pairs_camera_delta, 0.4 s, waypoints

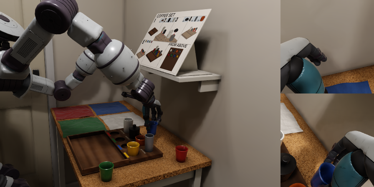R 58 153 1188, 3 94 35, 51 -31 80, 48, tips 21 22 153, 30 91 155, 6 90 155. L -159 -134 1682, -4 97 25, -71 16 -69, 119, tips 21 13 152, 30 -130 154, 6 -130 154. Base. Camera 570, 4 -97 -26

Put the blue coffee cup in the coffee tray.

R: position x=-109 y=+12 z=-48 rotation rx=+0.8 ry=-15.8 rz=-3.8 grip=-15 thumb thumb_x=+1 thumb_y=+15 thumb_z=-2 index index_x=+0 index_y=-11 index_z=-2 middle middle_x=+0 middle_y=-5 middle_z=-1 | L: position x=+0 y=+0 z=-1 rotation rx=+0.1 ry=+0.0 rz=+0.0 | base forward=+0 left=+0 turn_left=+0.0
